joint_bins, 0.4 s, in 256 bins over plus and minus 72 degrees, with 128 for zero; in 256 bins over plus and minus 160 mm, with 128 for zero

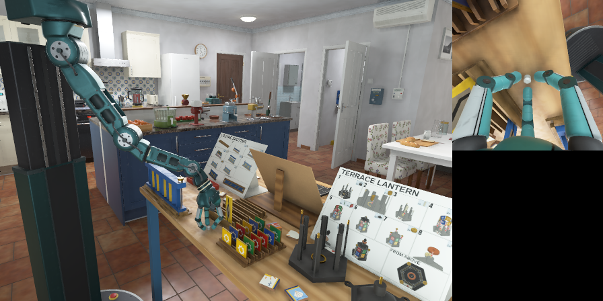R joints -33 25 44 -26 -34 -141, 491 237 20, 0 0 -100, -98 -19 0, 26, tips 0 -22 152, 19 11 152, -18 11 152. Torso joints 837. Base. Camera 1009 -607 589, -45 86 -25, 88 47 2

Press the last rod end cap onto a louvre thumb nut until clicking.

128 130 123 126 131 131 41 128 130 129 126 127 128 128 128 128 128 128 128 128
